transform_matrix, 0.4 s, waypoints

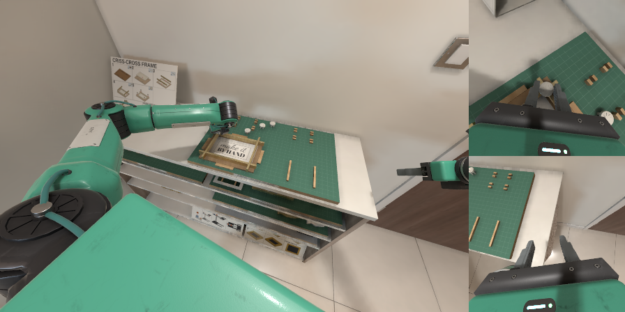R 655 -286 964, 49 29 -82, 51 -86 0, 52. L 648 418 858, 34 49 -80, 81 -58 -1, 29. Base. Camera 124 38 1376, 59 33 -74, 48 -88 0
right matrix: 0.703 0.510 0.495 0.655 0.418 -0.860 0.293 -0.286 0.575 0.001 -0.818 0.964; gripper: 0.052
left matrix: 0.469 0.813 0.345 0.648 0.649 -0.582 0.490 0.418 0.599 -0.006 -0.801 0.858; gripper: 0.029
base: 0.000 0.000 0.000

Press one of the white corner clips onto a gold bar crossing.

right matrix: 0.703 0.510 0.495 0.655 0.417 -0.860 0.293 -0.285 0.576 0.001 -0.818 0.965
left matrix: 0.473 0.813 0.340 0.649 0.652 -0.583 0.486 0.418 0.593 -0.008 -0.805 0.860; gripper: 0.020
